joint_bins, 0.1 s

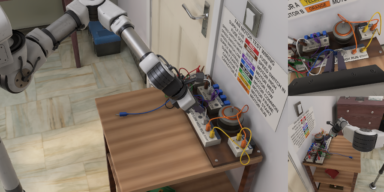R joints -22 102 101 115 124 67 93, 745 -292 909, 60 -19 -77, -31 -95 0, 10. Torso joints 623. Base. Camera 80 -944 1802, 41 61 -68, 83 -56 -1

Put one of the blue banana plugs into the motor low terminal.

128 128 128 128 128 128 128 1 128 128 128 128
